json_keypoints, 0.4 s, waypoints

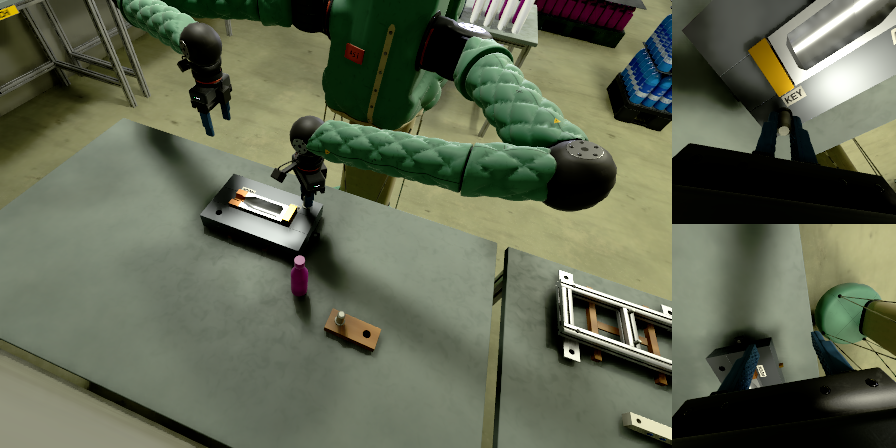R 540 -255 169, 0 1 -100, -99 -15 0, 71. L 571 49 75, 1 0 -100, -60 -80 0, 17. Base. Camera 1098 354 763, -57 -23 -79, -48 87 9
{"right": {"points": [539.2, -256.1, 289.3, 584.6, -248.7, 169.5, 494.8, -262.0, 169.1]}, "left": {"points": [569.6, 49.2, 194.8, 559.6, 34.3, 74.7, 581.8, 63.8, 74.9]}, "base": [0.0, 0.0, 0.000]}

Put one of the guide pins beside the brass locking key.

{"right": {"points": [539.5, -256.1, 289.2, 584.8, -248.6, 169.4, 495.1, -262.0, 169.0]}, "left": {"points": [569.7, 49.3, 193.9, 554.8, 27.9, 73.8, 586.6, 70.2, 74.0]}}
